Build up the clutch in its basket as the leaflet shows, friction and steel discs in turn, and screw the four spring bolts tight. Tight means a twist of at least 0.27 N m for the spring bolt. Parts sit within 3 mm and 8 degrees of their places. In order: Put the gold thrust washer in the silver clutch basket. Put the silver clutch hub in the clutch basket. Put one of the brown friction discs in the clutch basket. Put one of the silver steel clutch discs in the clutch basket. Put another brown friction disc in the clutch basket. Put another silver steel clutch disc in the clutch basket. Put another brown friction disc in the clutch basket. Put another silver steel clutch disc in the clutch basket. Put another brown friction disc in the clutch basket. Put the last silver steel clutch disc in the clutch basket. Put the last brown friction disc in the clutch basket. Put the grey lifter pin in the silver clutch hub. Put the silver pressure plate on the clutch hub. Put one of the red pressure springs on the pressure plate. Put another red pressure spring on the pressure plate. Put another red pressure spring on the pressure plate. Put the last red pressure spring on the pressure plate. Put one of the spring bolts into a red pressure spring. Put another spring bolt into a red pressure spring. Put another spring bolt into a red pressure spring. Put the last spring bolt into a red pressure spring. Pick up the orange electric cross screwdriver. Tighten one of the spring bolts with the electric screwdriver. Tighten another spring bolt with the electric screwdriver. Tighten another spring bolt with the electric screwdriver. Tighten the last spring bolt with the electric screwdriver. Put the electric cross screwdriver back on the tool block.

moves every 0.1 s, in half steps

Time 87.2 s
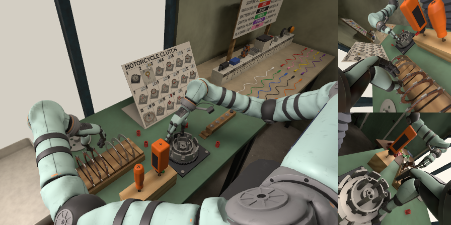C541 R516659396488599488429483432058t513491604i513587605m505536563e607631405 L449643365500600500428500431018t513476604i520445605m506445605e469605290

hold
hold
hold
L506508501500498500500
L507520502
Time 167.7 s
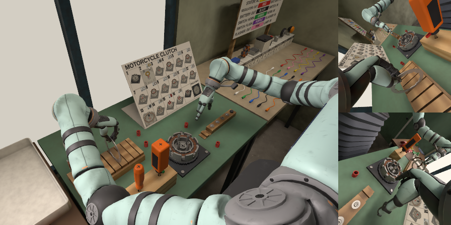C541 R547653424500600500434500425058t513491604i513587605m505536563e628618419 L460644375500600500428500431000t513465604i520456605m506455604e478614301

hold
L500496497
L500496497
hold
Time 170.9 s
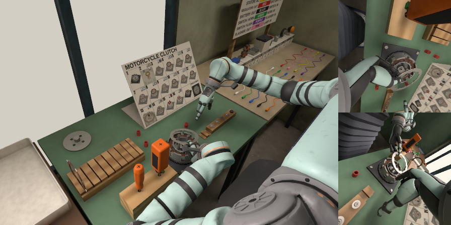C541 R547653424500600500434500425058t513491604i513587605m505536563e627618419 L528653379475515596496401515000t513466604i519456605m505455604e492634291

L500530497
L500516497500502500500
L500506497
hold
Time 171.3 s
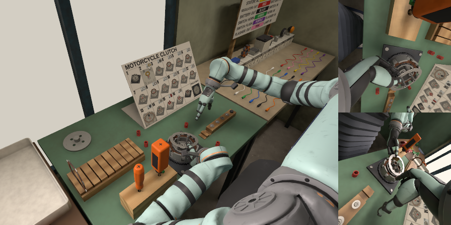C541 R547653424500600500434500425058t513491604i513587605m505536563e627618419 L528657379476515596496401515000t513466604i519456605m505455604e492634289

hold
hold
Lt501486494i498508497
hold
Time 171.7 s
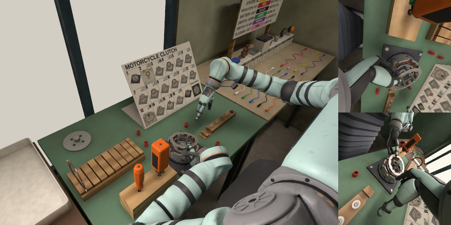C541 R547653424500600500434500425058t513491604i513587605m505536563e627618419 L528657379476516596496401515000t512466604i519456605m505455604e492634289

L499498498
hold
hold
hold
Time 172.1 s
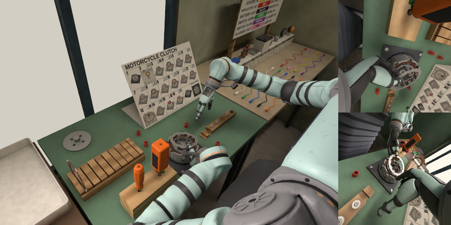C541 R547653424500600500434500425058t513491604i513587605m505536563e627618419 L528657379476516596496401515000t512466604i519456605m505455604e492634290

L498506497
L496514495501502502500
L499514496
L500510497
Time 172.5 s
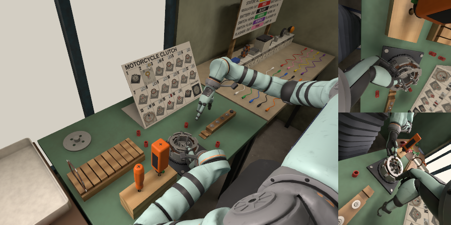C541 R547653424500600500434500425058t513491604i513587605m505536563e627618419 L528660379477515596497401515000t512466604i519456605m505455604e491634289

L500504497
L500500497
Lt502485494m499504498
hold
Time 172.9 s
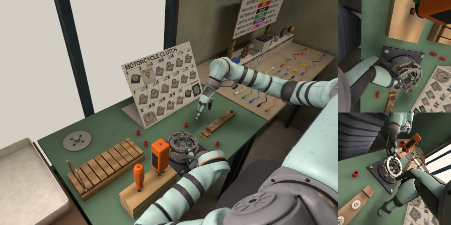C541 R547653424500600500434500425058t513491604i513587605m505536563e627618419 L528661379477515596497401515000t512466604i519457605m505457604e491634288

hold
Lt501492497i500504498m500502499
Lt499500500i500501500m501500500
Lt500501500i500499500m500499500
